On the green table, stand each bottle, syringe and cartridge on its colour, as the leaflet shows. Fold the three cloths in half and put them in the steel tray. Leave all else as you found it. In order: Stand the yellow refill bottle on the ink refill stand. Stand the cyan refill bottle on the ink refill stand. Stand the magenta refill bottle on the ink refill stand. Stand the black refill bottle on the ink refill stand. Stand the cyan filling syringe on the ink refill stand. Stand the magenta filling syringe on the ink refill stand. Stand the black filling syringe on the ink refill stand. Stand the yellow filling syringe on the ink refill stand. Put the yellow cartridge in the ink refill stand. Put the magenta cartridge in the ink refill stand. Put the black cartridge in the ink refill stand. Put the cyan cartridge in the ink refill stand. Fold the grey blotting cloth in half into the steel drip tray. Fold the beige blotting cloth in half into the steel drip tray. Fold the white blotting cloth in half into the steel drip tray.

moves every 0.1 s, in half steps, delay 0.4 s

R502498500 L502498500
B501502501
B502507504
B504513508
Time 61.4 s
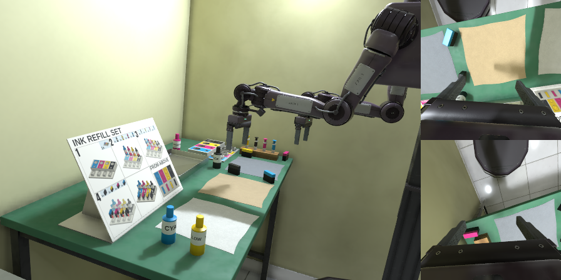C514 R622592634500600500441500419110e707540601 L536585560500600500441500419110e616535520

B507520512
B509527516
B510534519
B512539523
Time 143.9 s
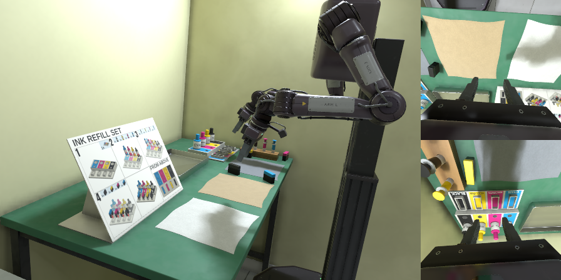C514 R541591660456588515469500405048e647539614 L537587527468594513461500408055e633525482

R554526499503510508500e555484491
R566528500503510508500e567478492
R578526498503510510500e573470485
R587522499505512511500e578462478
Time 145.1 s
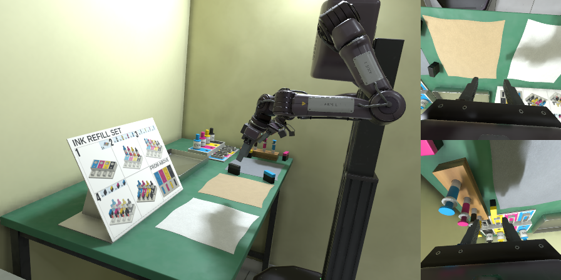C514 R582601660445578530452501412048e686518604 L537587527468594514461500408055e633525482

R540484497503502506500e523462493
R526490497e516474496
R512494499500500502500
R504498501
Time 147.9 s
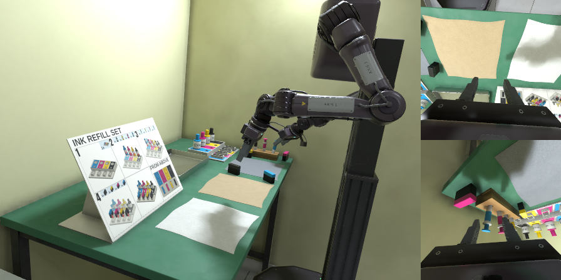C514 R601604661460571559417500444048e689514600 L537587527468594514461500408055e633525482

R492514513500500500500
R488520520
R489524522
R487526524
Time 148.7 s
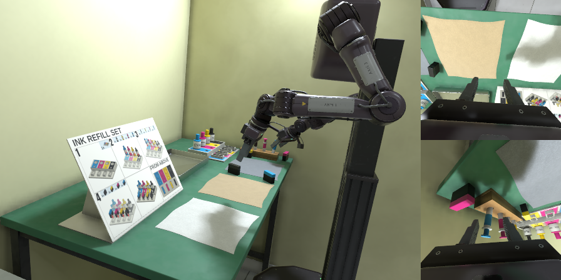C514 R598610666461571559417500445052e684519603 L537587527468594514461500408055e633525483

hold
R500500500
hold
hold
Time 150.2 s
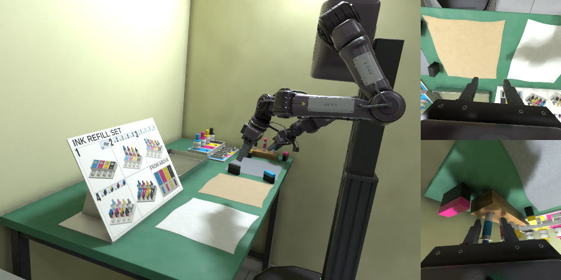C514 R596614669461571559417500445037e681523605 L537587527468594513461500408055e633525483

hold
R502500502500500500495
hold
R502498500500500500495
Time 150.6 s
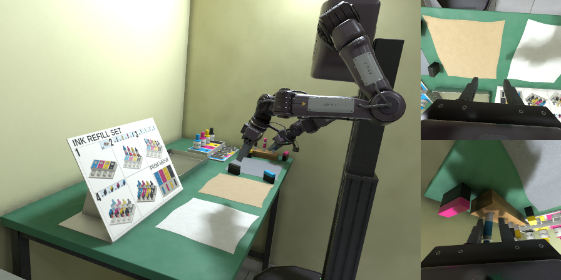C514 R596614669461571559417500445027e681523605 L537587527468594513461500408055e633525483

hold
R500500500500500500495
hold
R500500500500500500495
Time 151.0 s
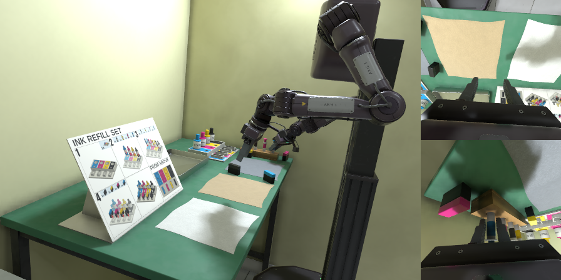C514 R596614670461571559417500445017e681523605 L537587527468594513461500408055e633525483

hold
hold
R502494500
R502486500
R500474500
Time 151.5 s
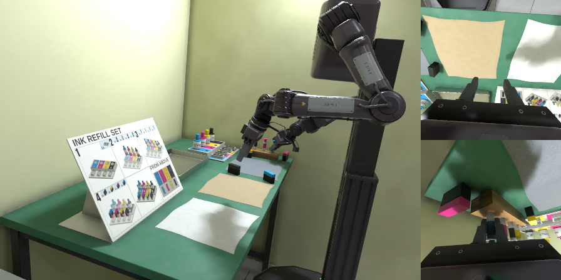C514 R596614669461571559417500445016e681523605 L537587527468594514461500408055e633525483

R502464500
R500458498
R497458494500496500500
R492466481500488502500
R486474467500482500500
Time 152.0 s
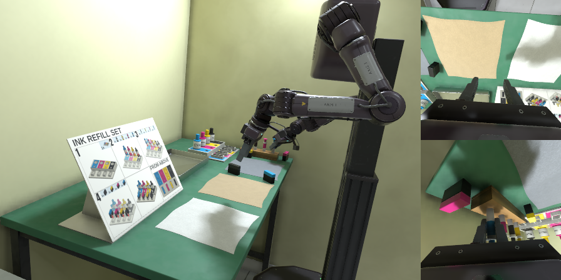C514 R595610669461571559417500445016e683521604 L537587527468594513461500408055e633525483

R477480457500474500500
R472484449500470500500
R462488452500470502500
R448492458500472502500
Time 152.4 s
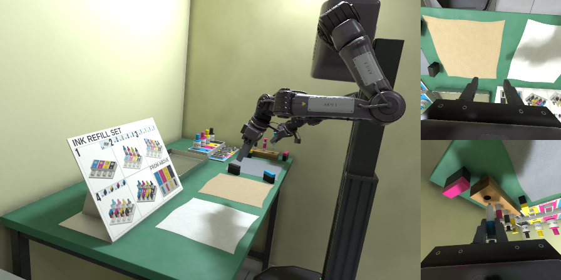C514 R594602666457571556420500440016e688517604 L537587527468594513461500408055e633525483

R430496470500476500500
R419498480500480500500
R411500483498484500500
R411500483498484500500
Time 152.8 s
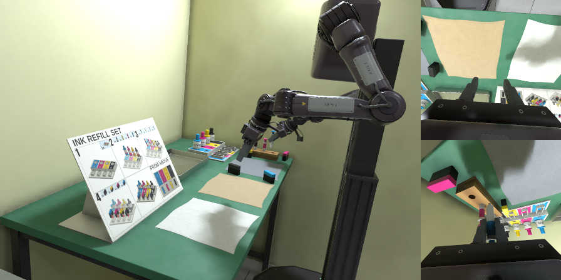C514 R587598656446571546435500424016e690516609 L537587527468594514461500408055e633525483

R411498485500484500500
R413498484500484500500
R413498484500484500500
R411500483500482500500
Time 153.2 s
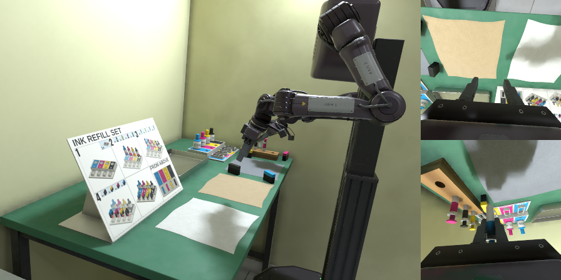C514 R568598651440571537447500415016e680525613 L537587527468594513461500408055e633525483

R411500483500484500500
R414498486500484500500
R414498490498484500500
R417500496498488500500
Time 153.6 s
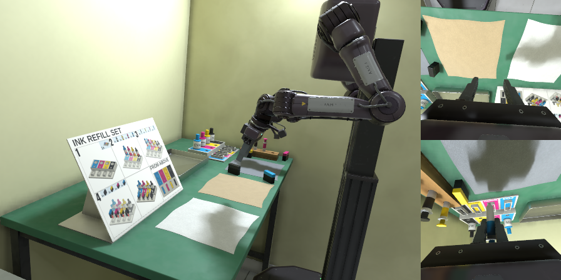C514 R548598647436571530458500409016e666534617 L537587527468594513461500408055e633525483

R418504508500492500500
R420508520
R425508527
R431510527
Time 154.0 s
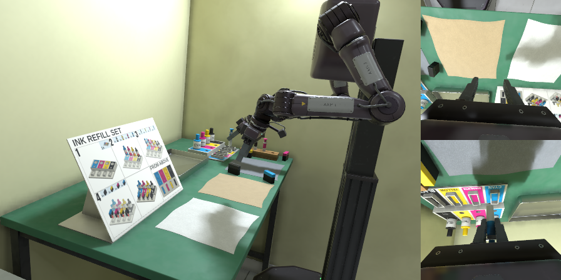C514 R528599645433571522469500405016e650539620 L537587527468594513461500408055e633525483

R448512520
R470514516
R489512507
R500508502
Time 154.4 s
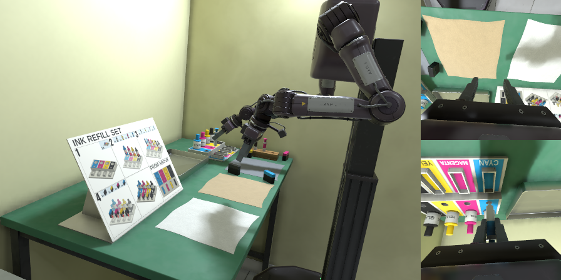C514 R510601649432571520472500404016e632540624 L537587527468594513461500408055e633525482

hold
hold
hold
hold
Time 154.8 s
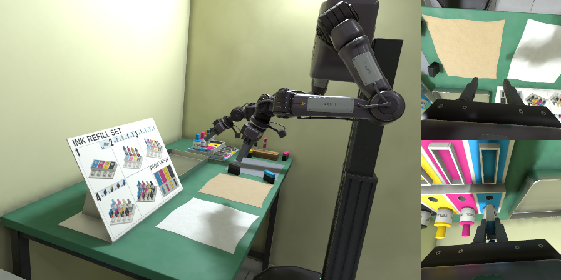C514 R503604652432571520471500404016e627540625 L537587527468594513461500408055e633525482

hold
hold
R504498500
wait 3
R502504502
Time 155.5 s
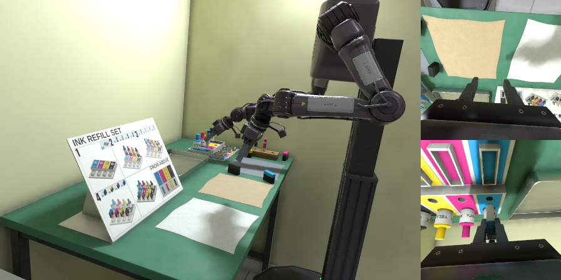C514 R504604652432571520471500404016e627540625 L537587527468594513461500408055e633525482

R500510502
R500514500
R502516500
R502514500
R502512500
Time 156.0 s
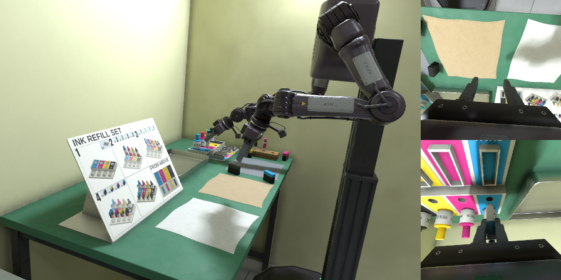C514 R504605652432571520471500404016e626540625 L537587527468594514461500408055e633525482

hold
R502500500
hold
hold
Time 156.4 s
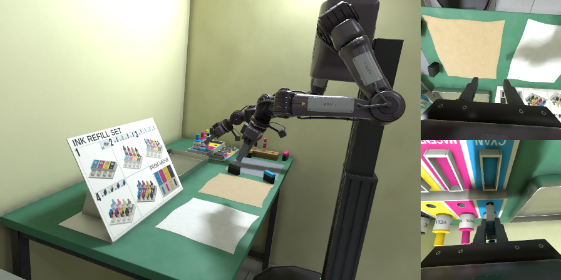C514 R504609652432571520471500404016e625540625 L537587527468594514461500408055e633525482

R502500500
hold
R502502498
R502504498
R502508500
R502510502
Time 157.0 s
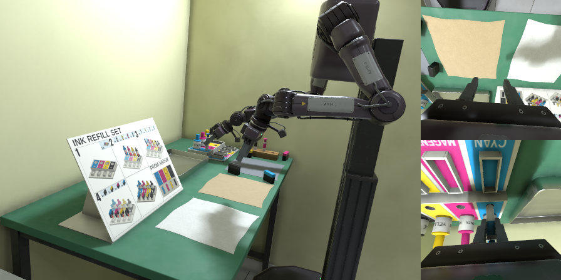C514 R504609652432571520471500404016e625540625 L537587527468594513461500408055e633525482

R502512502
R502510500
R504510500
R504506500
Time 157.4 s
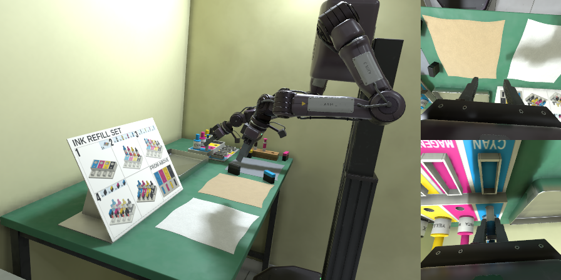C514 R504611652432571520471500404016e624540625 L537587527468594514461500408055e633525482

R502502500
hold
hold
hold
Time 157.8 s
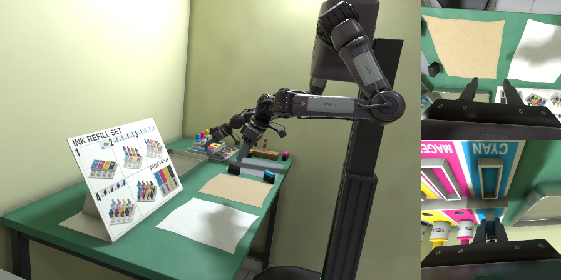C514 R504614652432571520471500404016e623539625 L537587527468594513461500408055e633525482

R502498500500500500524
hold
hold
hold
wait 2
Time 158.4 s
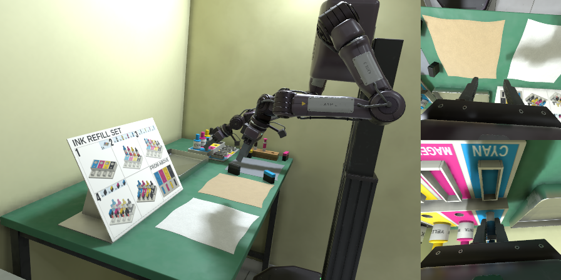C514 R504614652432571520471500404016e623539625 L537587527468594513461500408055e633525482

hold
hold
R508492499
R516484498
